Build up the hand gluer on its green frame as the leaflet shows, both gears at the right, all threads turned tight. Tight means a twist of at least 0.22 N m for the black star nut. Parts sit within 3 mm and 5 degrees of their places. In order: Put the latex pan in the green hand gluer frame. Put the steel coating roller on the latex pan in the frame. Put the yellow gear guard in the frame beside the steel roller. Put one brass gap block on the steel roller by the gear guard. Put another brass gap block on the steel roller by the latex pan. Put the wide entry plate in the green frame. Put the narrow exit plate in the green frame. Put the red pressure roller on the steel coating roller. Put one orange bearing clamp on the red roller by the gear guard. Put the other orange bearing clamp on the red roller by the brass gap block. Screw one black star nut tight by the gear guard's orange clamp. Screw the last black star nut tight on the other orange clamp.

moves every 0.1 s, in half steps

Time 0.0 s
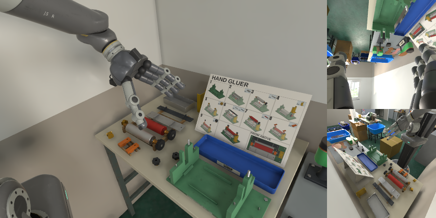C533 R487573374558575468552496585152t500408676i530590678m500590678r470590678e412483311

hold
R499500502
R495502508503500502500
R489506521507498504500
R481512538509498508500
R471516553512498510500
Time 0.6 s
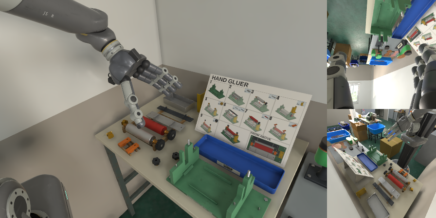C533 R485574378556578472551494586152t500408676i530590678m500590678r470590678e411483313

R464520565517498514500
R456520576521496516500
R449522588524496518500
R441524600528496520500
R436524608531496522500e501506529
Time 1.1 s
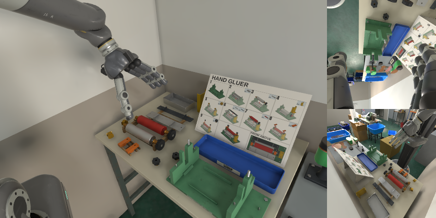C533 R471580401544589490551485585152t500408676i530590678m500590678r470590678e408485322

R432520611532498525500e505508529
R430514610532498525500e503508528
R427512610532498525500e502508527
R429508604532500525500
R436502597530500524500
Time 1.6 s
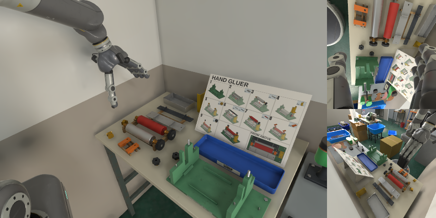C533 R452585432523596515555474579152t500408676i530590678m500590678r470590678e409488331

R442498587527500522500
R450496575523502520500
R459496561521502516500
R470494547516502512500
R479496529511500509500
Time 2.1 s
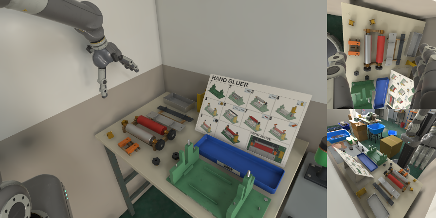C533 R439584450510594532560469573152t500408676i530590678m500590678r470590678e409490338

R490498515508500505500
hold
hold
R500500500500500500500
R500500500
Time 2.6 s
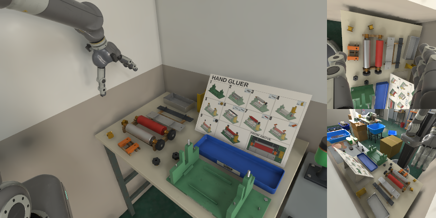C533 R437584454507593536562468572152t500408676i530590678m500590678r470590678e409490338

B502500501
B512500506
B526500514
B540501522
R502504504 B550501528
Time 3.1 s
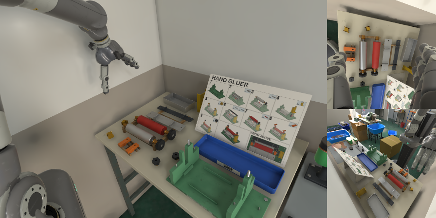C533 R439584461505593536559468574152t500408676i530590678m500590678r470590678e416490344

B556502531
B557502532
B554502529
B546501524
B535501518
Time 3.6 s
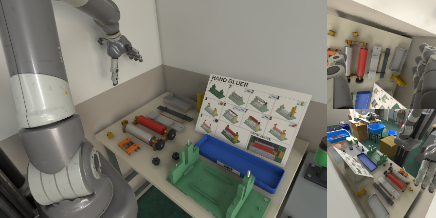C533 R443584482501593536550468581152t500408676i530590678m500590678r470590678e433490363

R499496497 B521500511
hold
hold
hold
hold
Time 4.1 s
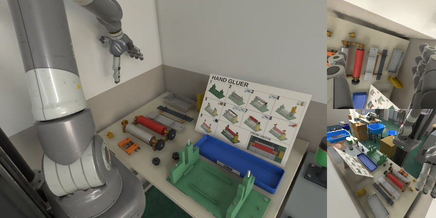C533 R444584486501593536549468581152t500408676i530590678m500590678r470590678e436490367

hold
hold
hold
hold
R508504503t500502500i500498500m500498500r500498500
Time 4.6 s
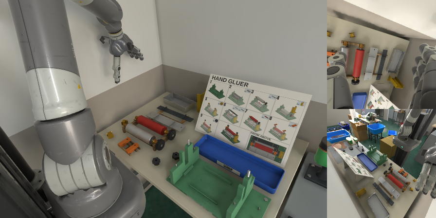C533 R444584486501593536549468581152t500408676i530590678m500590678r470590678e436490367

R516508508498502499500t500511500i500489500m500489500r500489500
R531518515497504501500t500512500i500488500m500488500r500488500
R542528520497504501500t500510499i500489499m500489499r500489499
R555540526497506501500t500508499i500490499m500490499r500490499
R565548532498508499500t500507500i500489500m500489500r500489500
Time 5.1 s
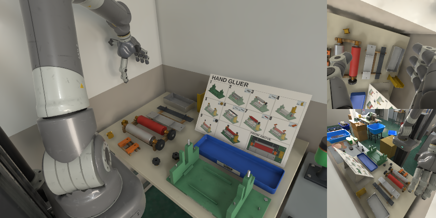C533 R453590490502594534552470580130t500421676i530574678m500574678r470574678e438493374

R573556535501508498500t500506500i500495500m500495500r500495500
R575558536503510499500t500507500i500495500m500495500r500495500
R576556534506512499500i500499500m500499500r500499500
R574558533507510497500t500503501i500495501m500495501r500495501
R571558534504510498500t500500499i500498500m500498500r500498500
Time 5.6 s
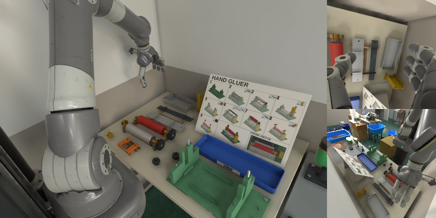C533 R474606500506594535558468575114t500429676i530567678m500567678r470567678e444503389

R573560535501512498500t500502500i500499500m500499500r500499500
R573562535498512499500t500511500i500495500m500495500r500495500
R570564535493510500500t500503500i500501500m500501500r500501500
R568564534487510501500t500506500i500497500m500497500r500497500
R567568533485512502500t500497500i500502500m500502500r500502500
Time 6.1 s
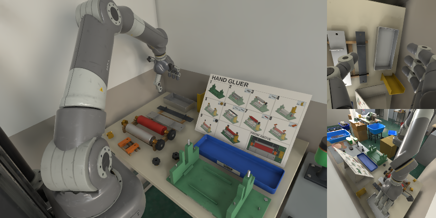C533 R493623509509596528566473570106t500435676i530564678m500564678r470564678e452520405

R559570530483510501500
R549568527484508499500
R536562521486508500500
R525554513488506500500
R513540509494504498500
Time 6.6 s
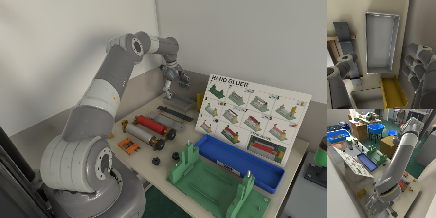C533 R505641515510599511572485568109t500432677i530565678m500565678r470565678e461548419

R507526504497502498500
R503512502
R502506501500500500500
R500500500
hold
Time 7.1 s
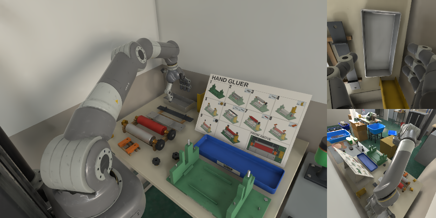C533 R506645516510599510572486568109t500432677i530565678m500565678r470565678e462554421

hold
R500506500
R500514500
R500528500
R500540500
